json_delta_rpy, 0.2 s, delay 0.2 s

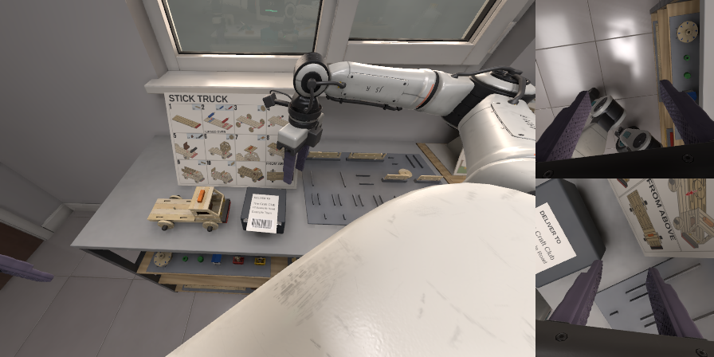R 392 -302 119, 0 1 -100, 33 -94 0, 55. L 380 280 147, -1 1 -100, 82 -57 -1, 86. Base. Head -33 49. Camera 136 -43 499, 55 -36 -75, -55 -84 0

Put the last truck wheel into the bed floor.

{"right": {"position": {"x": -19.9, "y": -51.8, "z": -6.8}, "rotation": {"roll": 0.0, "pitch": 0.0, "yaw": -5.8}}}
